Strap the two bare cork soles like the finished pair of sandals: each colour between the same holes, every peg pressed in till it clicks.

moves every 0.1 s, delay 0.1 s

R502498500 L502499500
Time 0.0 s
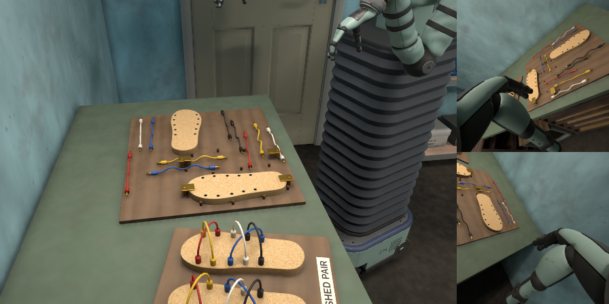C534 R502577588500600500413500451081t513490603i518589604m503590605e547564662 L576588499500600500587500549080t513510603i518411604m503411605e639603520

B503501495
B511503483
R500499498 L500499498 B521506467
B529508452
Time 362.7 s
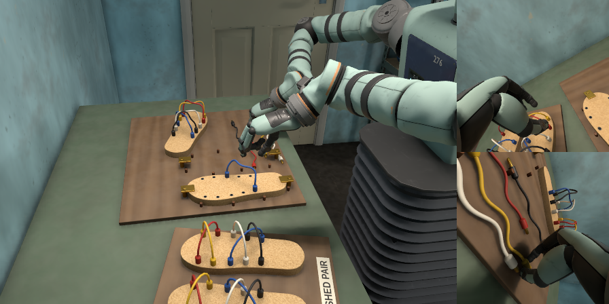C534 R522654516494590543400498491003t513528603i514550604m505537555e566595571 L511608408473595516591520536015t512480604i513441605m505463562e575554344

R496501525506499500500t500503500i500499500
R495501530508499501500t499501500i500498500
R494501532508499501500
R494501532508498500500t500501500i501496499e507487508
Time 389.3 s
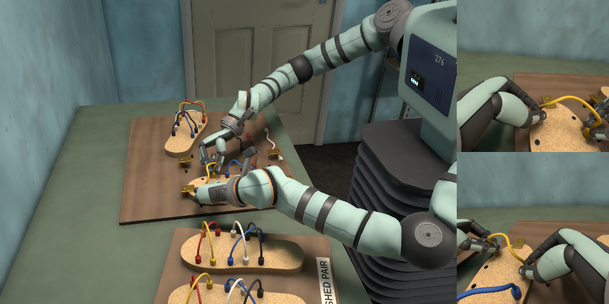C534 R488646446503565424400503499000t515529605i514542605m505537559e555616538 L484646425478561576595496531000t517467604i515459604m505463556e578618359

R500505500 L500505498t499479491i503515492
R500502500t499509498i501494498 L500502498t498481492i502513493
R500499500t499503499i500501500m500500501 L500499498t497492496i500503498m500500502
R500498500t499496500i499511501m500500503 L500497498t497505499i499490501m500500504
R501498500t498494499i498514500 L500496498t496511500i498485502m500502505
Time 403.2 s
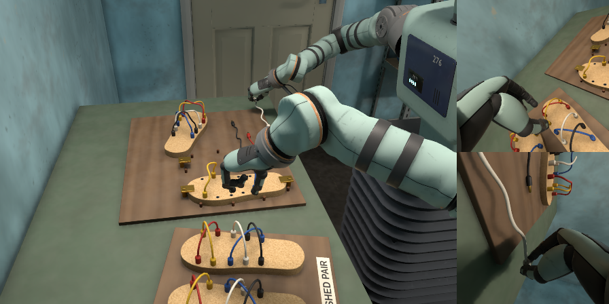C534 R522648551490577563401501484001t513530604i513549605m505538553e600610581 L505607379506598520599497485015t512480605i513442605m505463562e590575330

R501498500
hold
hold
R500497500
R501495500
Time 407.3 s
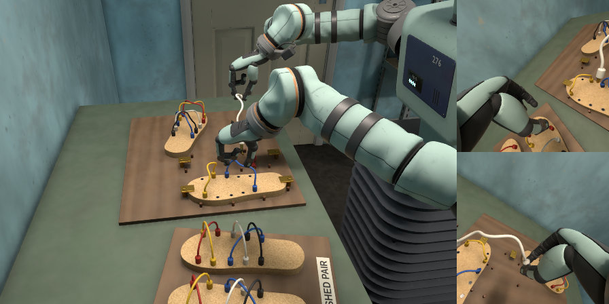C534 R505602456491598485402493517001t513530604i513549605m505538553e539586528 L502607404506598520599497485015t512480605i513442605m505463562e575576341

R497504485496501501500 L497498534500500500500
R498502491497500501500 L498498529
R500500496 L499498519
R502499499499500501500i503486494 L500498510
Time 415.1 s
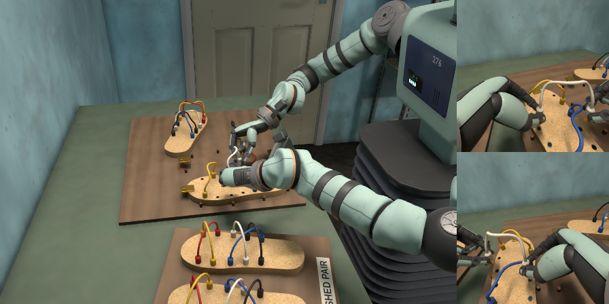C534 R506641446482563425405509530001t513528605i514547604m505538553e563626540 L501641426492571570599500511001t513470604i514451605m506462553e579603345

R499509500498501500500 L500506501
R499504500 L500503501
hold
L501499500
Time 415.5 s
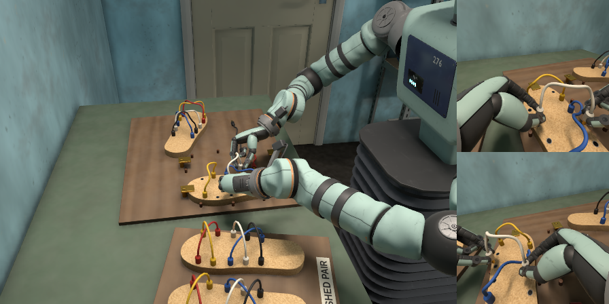C534 R506643446482562424405509530001t513528605i514546604m505538553e565627540 L500643426492570571599500511001t513470604i514451605m506462553e579604346

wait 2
R499500500 L500500500
R498501500 L500501500
R498503500 L501503500500501500500
R498504500 L501504500
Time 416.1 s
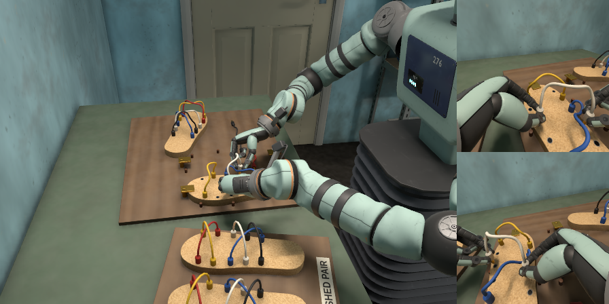C534 R506644446482562423405509530002t513528605i514546604m505538553e565628540 L500644426492570571599500511001t513470604i514451605m506462553e580604346

R498505500501500500500 L501504500501500500500
R498505500501499499500e496495500 L501505500502500501500
R498503500502500498500 L501504500
R498502499 L501502500502500502500
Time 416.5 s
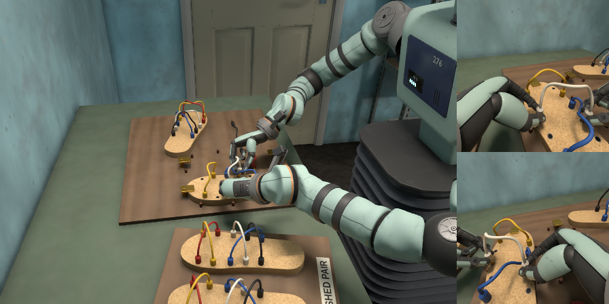C534 R505646446482563424405510530002t513527605i514546604m505538553e564627540 L501646426492569572599501510001t513470604i514451605m506462553e580606346

R499502499502500499500 L501502499
hold
hold
hold
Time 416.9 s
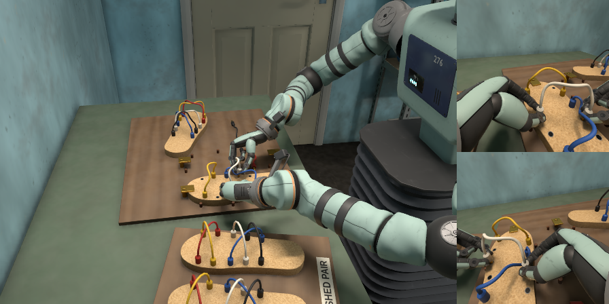C534 R505647446483564425405510530002t513527605i514546604m505538553e564627540 L501647426491567573599502510001t514470604i514451605m506462553e581607346

R499502499 L500501500
R499503499 L500502500
R498504499 L500503500
R498505499 L500503500
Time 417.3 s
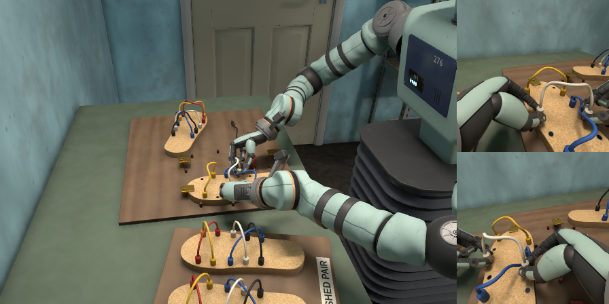C534 R505647446483564425405510530002t514527605i514546604m505538553e564627540 L501647426491567573599502510001t514470604i514451605m506462553e581608346

R499504500 L500502500
L500502500
hold
hold
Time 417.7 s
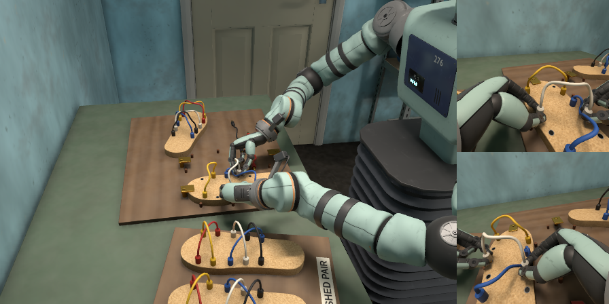C534 R505648446483564425405510530002t514527605i514545604m505538553e564627540 L501648426491567573599502510001t515470604i514451605m506462553e581608346

hold
Rt500514495i501493497 Lt500494498i500505498
Rt499508497i500499499m500500503 Lt499500500i500501500
R499502499t499501499i499505501m500499505 L500500500t500501500i500499500
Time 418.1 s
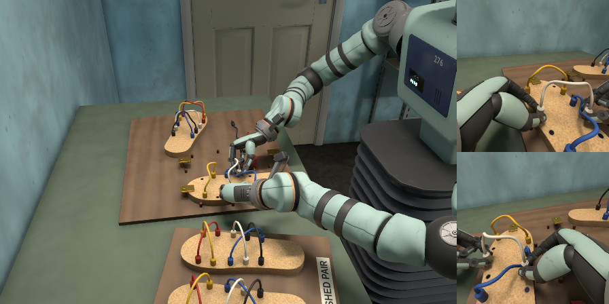C534 R505648446483564425405510530002t514527605i514545604m505538553e564627540 L501648426491567573599502510001t515470604i514451605m506462553e581608346

Rt499499499i499508502m500499508 Lt500502500i500498500
Ri499509502 Li500499500
Ri498510503m500500504
R499499500t499501500i498511503
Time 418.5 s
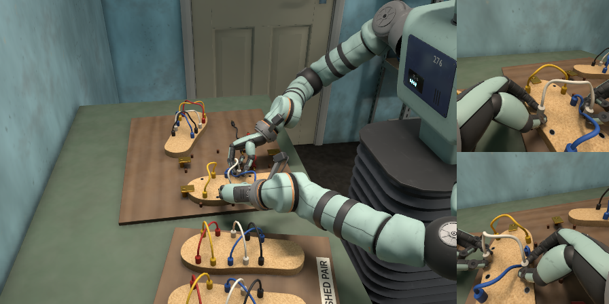C534 R505648446483564425405510530005t513525604i514547604m505537561e565627539 L500648426491567573599502510004t514472604i514449605m506462553e581608346

R499498500t499502500i498511503m500500501 L501497500
R499496499i498511502 L500495500
R499494498t500501500 L500493501
R500492498i498511501 L500491502t498496500i499504500m500501510
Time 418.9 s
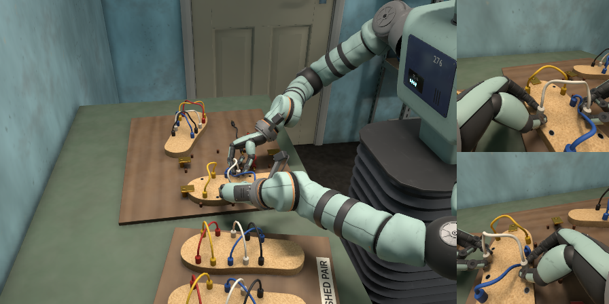C534 R505647446483564425405510530005t512526604i513551605m505537562e564627539 L500647426491568573599502510004t514473604i514449605m506462553e581607346

R500489498 L499490502
R500489498t500505500i500498501 L500491502i500501500
R500491498i500497501 L501494502t501492497i502509496m500500502
R499494498t500505500i500496500 L501496501t502483493i503518492m500500497
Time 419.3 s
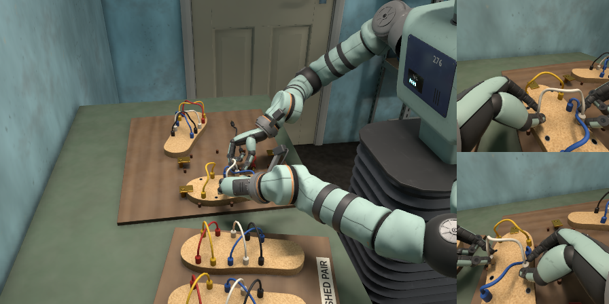C534 R505644446483564425405510530002t512528605i513550605m506537562e563626539 L500644426491568573599502510000t513469604i513451605m506463562e581606346

Rt500505500i500496500 Lt503476488i505525487m500500497
R500498500t500505500i500496500 L500498500i502524487m500500497
R501499501t500505500 L500499499i500519489m500500497
R500502501t500507499i501496499 L500502498t502487494i501514493
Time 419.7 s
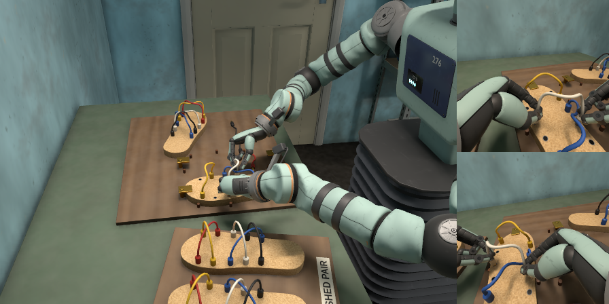C534 R505644446483564425405510530000t512531605i514545606m505537562e563626539 L500643426491567573599502510000t512463602i515458603m506463559e580606346

R499505501t500508499i501495499 L500505498t503488495i502513494m500500497
R499508502t500503499 L499508498t503486494i502515493
R498511501t501515495i502489496m500500499 L498511499t504483492i503517491m500500497
R497512501t500513496i501491497m500500498 L499513499t504480490i504520489
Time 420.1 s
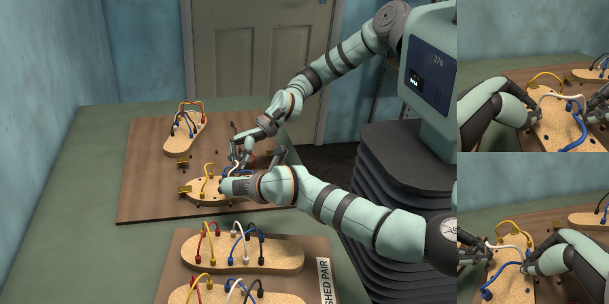C534 R505645446483564425405510530000t515531606i515543606m505537562e564626539 L500644426491567574599503510000t511464602i514458603m506463556e580606346

R498512500e499500500 L499513499t504479489i504521488
R499510498m500500498 L499511498t502498500i500501500m500500507
Lm500500507
R499507498t497513496 Lm500500505
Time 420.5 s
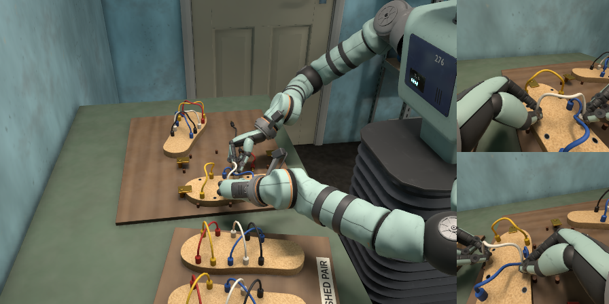C534 R504646447482563425405510530000t517533606i514543605m506537560e564626540 L499646426491567574599503510000t513465603i515457604m506464558e580607347

Lt500495499i500503499m499500500
Rt496513496i501493497 Lt499494498i500504498m500500498
L501506497t498492497i500505498
Le504508502
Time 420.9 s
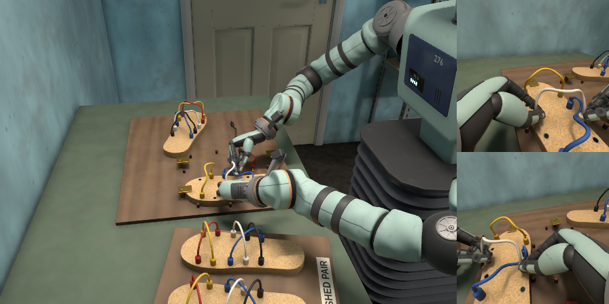C534 R504647447483564425405510530000t517533606i514541605m506537559e564626540 L499647427491567574599502510000t516465604i515457604m505464559e580607347

Lt499491496i501507497m500500499e509520506
Le513529510
Lt499489496i501509496m500500498e515533514
Le516534518
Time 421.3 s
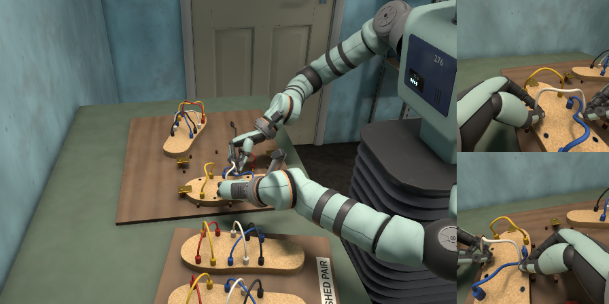C534 R504647447483564425405510530000t517533606i514541605m506537559e564626540 L499647427491567574599502510000t516465603i516457604m505463558e585618351

Lt499487495i501511495e516533522
Lt499486494i501512495e512525518
Li501513494m500499499
Lt499485493i501514493
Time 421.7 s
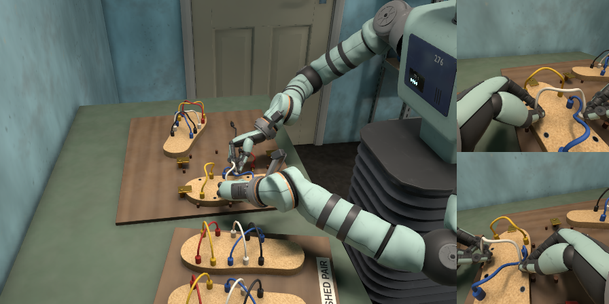C534 R504647447483564425405510530000t518533606i514542605m506537559e564626540 L499647427491567574599502510000t516464603i516457604m506463556e589627358

Lt499484492i502515492
Lt499483492i502516492m500500499
Lt500482491i503517491
R499503496 L501504496i503516492m500500498
R499501496t496513496 L500502496t499484493i502515493
R500499496t496508498i501497499 L500500496t498490495i501509495m500500501
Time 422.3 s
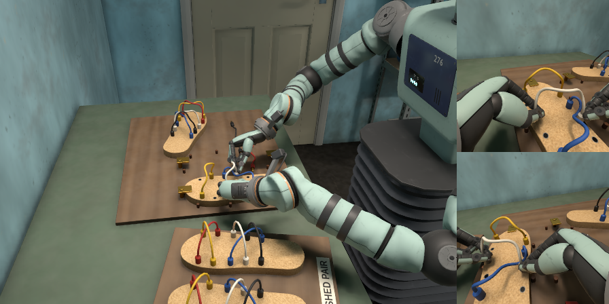C534 R504647447483564425405510530000t517533606i514541605m506537559e563626540 L499647427491567574599502510000t516464603i514457604m506463554e589627358

R500498496t496498499i499507501m500500502 L501498496t498503500i500497500m500501504
R500498497t496490499i498516501m500500503 L501498496t497512501i498488501m500502505
Rt497489498i498516500 Lt497514502i498486502m500500506
Rt498489498i499515500 L502498498t498512501i499487502
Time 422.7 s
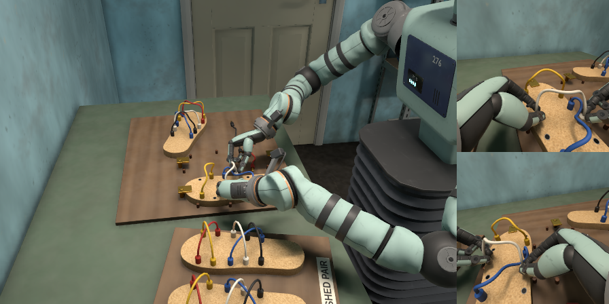C534 R504646446483564425405510530003t513526605i514548604m506537562e563626540 L499646425491568573599502510004t513473604i513448605m506464559e589627357

Rt499495499i499514500 Li500494501
R500498501i499513501 L501498500t500502500i500499500m500500502
R500497502i498513502 L501497499
R500494507501500500500t500501500i498512502 L502493494t500499500
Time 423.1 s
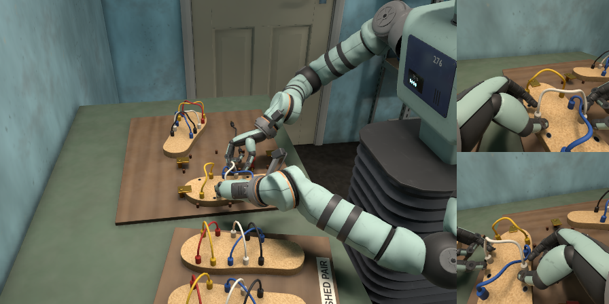C534 R505646447483564425405510530012t512521604i513555603m506537562e563626540 L499645425491568573599502510013t513479605i513442605m506463562e589626356

R501491513503499499500 L504488488499500500500i500501500
R501491519507497498500i499510502 L508485483497499501500
R500492524511495498500i500503501 L511483480496498501500
R500495526514494498500i501494500e490475518 L514483479495497501500
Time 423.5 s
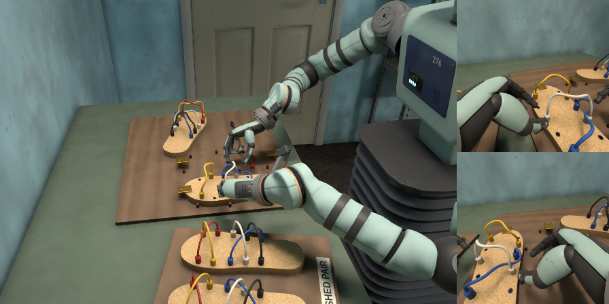C534 R504643455487572432404509527016t513522604i512565606m506537562e562620547 L502639418489570570599503512012t513478604i513443605m506463563e592623350

R500498526516493497500i501492500e489473516 L516485479493497501500
R500499527517493497500e490475514 L516484479493497501500
R499500527517493497500i500497500e492477511 L516485479493496501500
R499500526517493498500 L516485479493496502500
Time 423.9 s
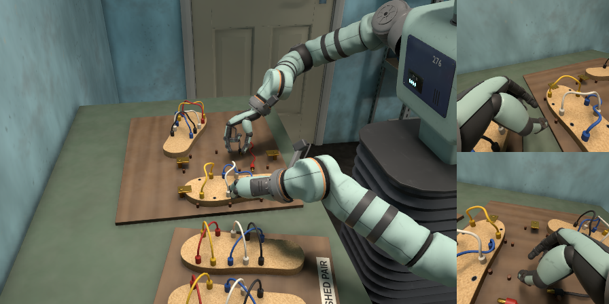C534 R504643468497587451402507519012t513522604i513558606m506537562e558609554 L509633408484577562598507517012t513478604i513443605m506463563e598619342

R499499526518493498500 L516484480493497501500
R500500526518494498500 L517484480493497501500
R499500526517494499500 L516485480493497501500
R499500526517494500500 L516485479493496500500
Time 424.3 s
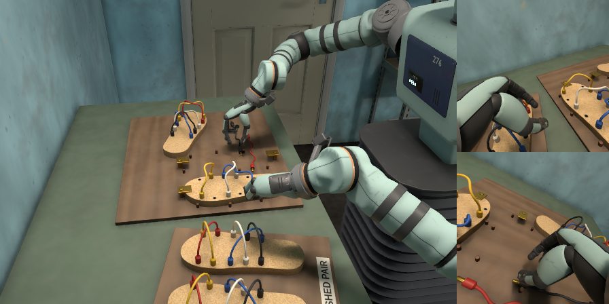C534 R504644480502597476401505511012t513522604i513557606m506537562e556602557 L515627398479583552597511521012t513478604i513443605m506463563e604612335

R500500525518494500500 L516484479493496500500
R500501525518494500500 L516485480493496501500
R500501526517494500500 L516485480493496501500
R500501526517494501500 L516485479493496500500
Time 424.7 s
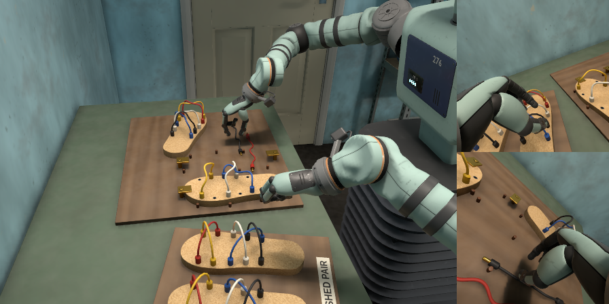C534 R503645492503600503400503502012t513522604i513557606m506537562e556597560 L522621388475588541595515526012t513478604i513443605m506463563e611604329

R500501526518494502500 L515484480493496500500e513481490
R500501526518494502500 L516485480493496500500e514481491
R500501526517494502500 L516485479493496500500t500502500i500498500
R500501526517495502500 L516485480493496500500
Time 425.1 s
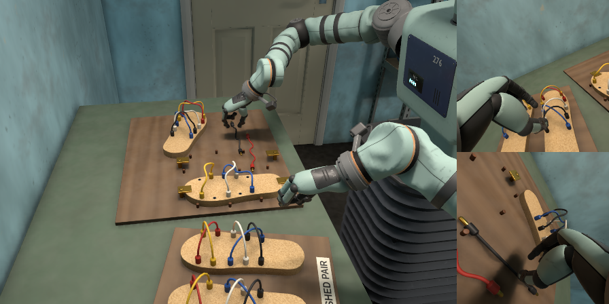C534 R503646505499596529400501493012t513522604i513557606m506537562e557594562 L529614378473591530593518531012t513478604i513443605m506463563e618594324

R500501525517495503500 L516484480492496500500
R501502524516495503500 L515485481493496500500
R501502522515496503500 L513487483494496500500
R501501516511497503500 L510490487495497500500
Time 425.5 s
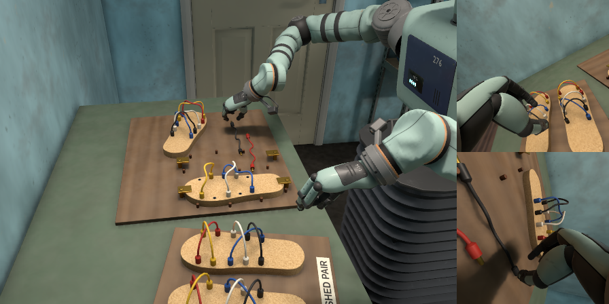C534 R502647516492585552401499486012t513522604i513557606m506537562e559593564 L535608369471594519591522534015t513480604i513441605m506463563e626583321

R501500510506498502500 L506494492497498500500
R501499505 L503497497
R501499502501500500500
hold
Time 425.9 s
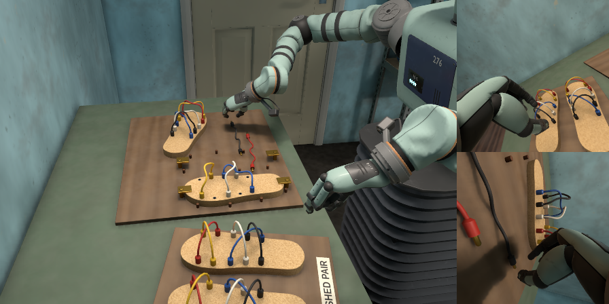C534 R502647519489582556401498484012t513522604i513557606m506537562e559593565 L537607367471594516591522535015t513480604i513441605m506463563e628581321

hold
hold
R500503499
R499507498e497502496
R499511498499501500500 L501498500
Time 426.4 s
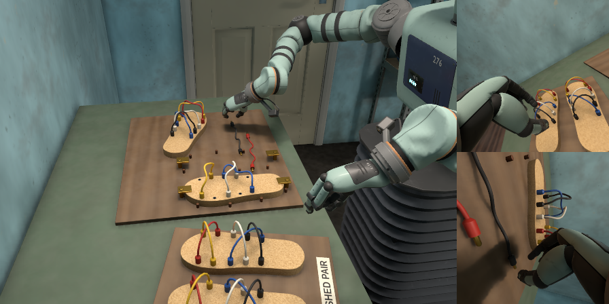C534 R502648519489582557401498484012t513522604i513557606m506537562e559594564 L537607367471594516591522535015t513480604i513441605m506463563e628581321

R500514498
R501511499500501500500
R501506500
hold
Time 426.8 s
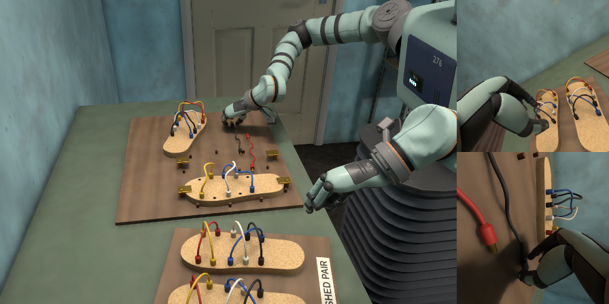C534 R502654518490582556401498486012t512522604i513557606m506537562e559597563 L536607367471594516591522535015t513480604i513441605m506463563e628580321

R501501501i500499500
hold
Rt501501501i500496500
Rt501504501i501493500
hold
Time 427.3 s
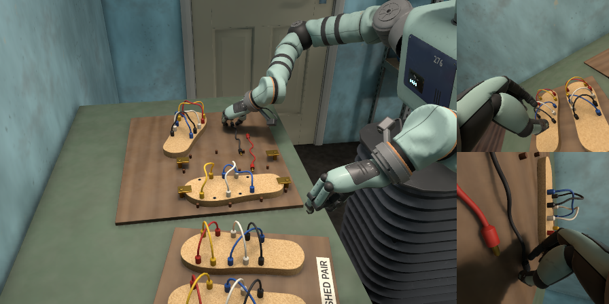C534 R501654518490582556401498486011t511522605i512556606m506537562e558597562 L537607367471594516591522535015t513480604i513441605m506463563e628580321

Rt501506500i501491499
Rt501508499i501491499
Rt501508499i501491499
Rt501507500i501490499
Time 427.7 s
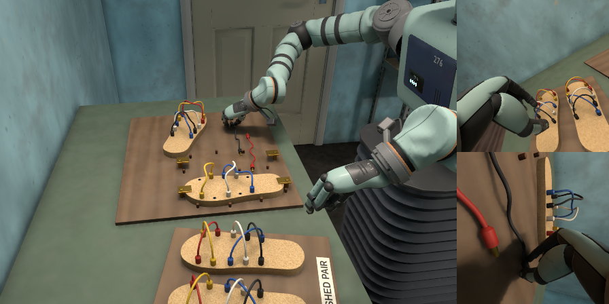C534 R501654518490582556401498485003t512529605i513552607m506537562e558597562 L537607367471594516591522535015t513480604i513441605m506463563e628581321

Rt501505500i502490498
Rt501502499i501491497
Rt501506497i502488496m500500498
Rm500500497
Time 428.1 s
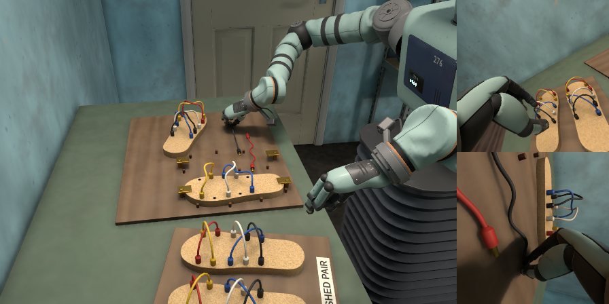C534 R501654518490582556401498485001t512531605i513551607m506537562e558597562 L537607367471594516591522535015t513480604i513441605m506463563e628580321

R502502502t501507498i502486496
Rm500500497
hold
hold
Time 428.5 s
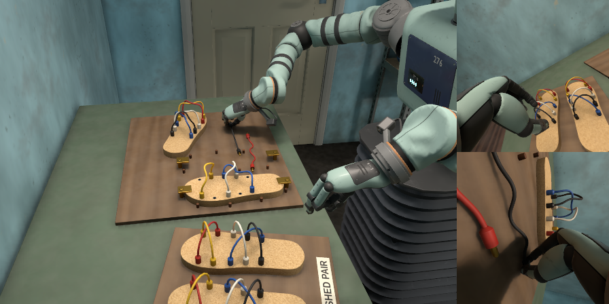C534 R501654518490582556401497485000t512531604i513550607m506537558e558597562 L537607367471594516591522535015t513480604i513441605m506463563e628580321

Rm500500497
R502502503
R501502507
R500502513501500499500
R498502522503500499500
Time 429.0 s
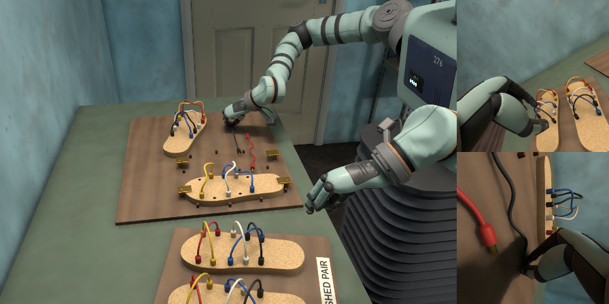C534 R501654520490582557401498485000t512530605i513549607m506537555e559596564 L537607367471594516591522535015t513480604i513441605m506463563e628580321

R496502531504500499500i502490497m500501499
R495502534503499499500
R494502536503499500500
R495502536504500500500e508489511
